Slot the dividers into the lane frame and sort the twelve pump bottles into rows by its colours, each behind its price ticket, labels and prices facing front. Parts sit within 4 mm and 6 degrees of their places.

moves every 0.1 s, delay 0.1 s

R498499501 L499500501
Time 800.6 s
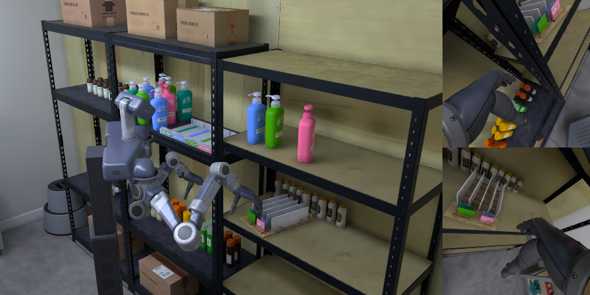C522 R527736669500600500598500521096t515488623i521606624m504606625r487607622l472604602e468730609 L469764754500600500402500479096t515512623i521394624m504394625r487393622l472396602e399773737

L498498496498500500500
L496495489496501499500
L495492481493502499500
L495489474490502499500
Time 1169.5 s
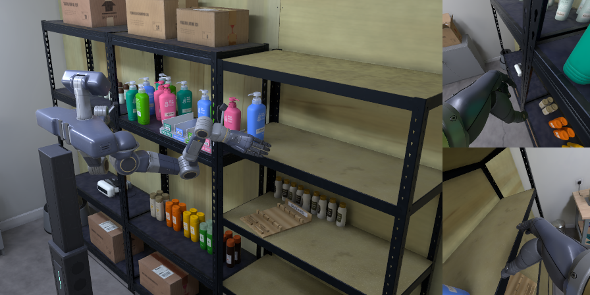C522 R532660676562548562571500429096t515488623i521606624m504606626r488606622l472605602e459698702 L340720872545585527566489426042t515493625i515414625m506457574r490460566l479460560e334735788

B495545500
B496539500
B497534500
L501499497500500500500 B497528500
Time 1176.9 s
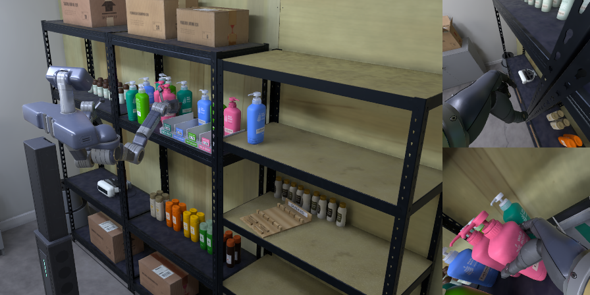C522 R424673870460522589591500541096t515488623i521606624m504606626r488606622l472604602e392704751 L320720888545585527566489426042t515493625i515414625m506457574r490460566l479460560e315735806

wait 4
R500498497
hold
hold
hold
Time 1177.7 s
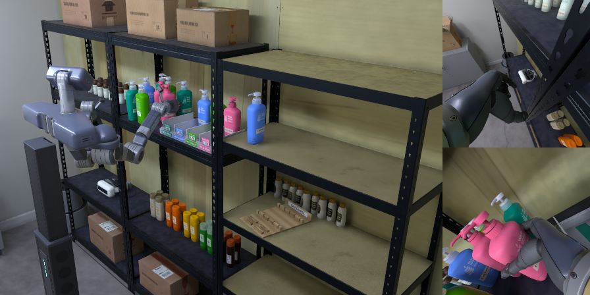C522 R424673870460522589591500541096t515488623i521606624m504606626r488606622l472604602e392704751 L320720889545585527566489426042t515493625i515414625m506457574r490460566l479460560e315735806

Rt500508501i500492501m500492499r500492500l500494503
Rt500512501i500488501m500488499r500488500l500491505
R500499498t500513501i500496501m500488500r500488500
Rt500509502m500500501r500498500l500498501
Rt500524503i500493502m500498501r499500500
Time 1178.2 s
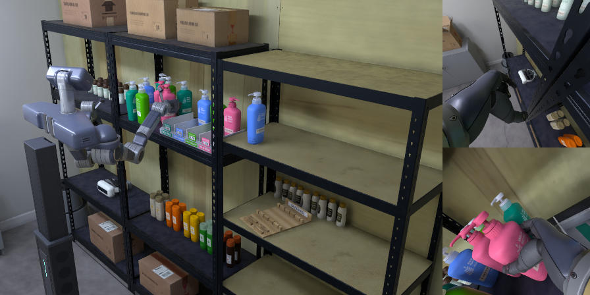C522 R424673870460522589591500541089t515495624i521600625m504597625r488596622l472596607e392704752 L320720889545585527566489426042t515493625i515414625m506457574r490460566l479460560e315735806

Rt501541500i499480503m500492500r500499500
Rt502545498i499476504m500488500r500493501
Rt502544496i499475503m500486500r501492501l501499501
Ri500475503r501492501
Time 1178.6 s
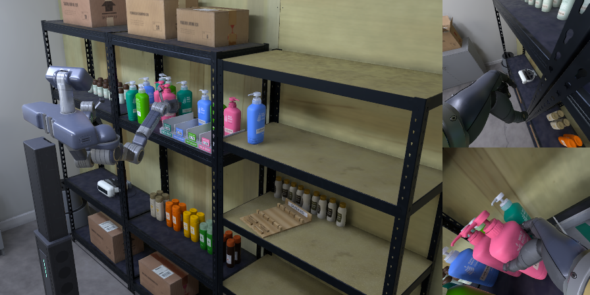C522 R424673870460522589591500541085t515499625i520600626m504597626r487596622l472598606e392704751 L320720888545585527566489426042t515493625i515414625m506457574r490460566l479460560e315735806

hold
Rt501545495i500478502
R500497498
R500493498
